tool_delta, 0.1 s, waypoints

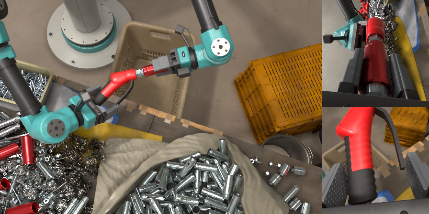R -151 943 327, 71 41 58, 66 -8 -75, 79. L 10 908 423, -96 20 -19, 19 98 5, 33. Camera 1828, 2 95 31, 100 -2 0

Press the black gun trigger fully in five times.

R500497500500499500500 L500500500501500499491
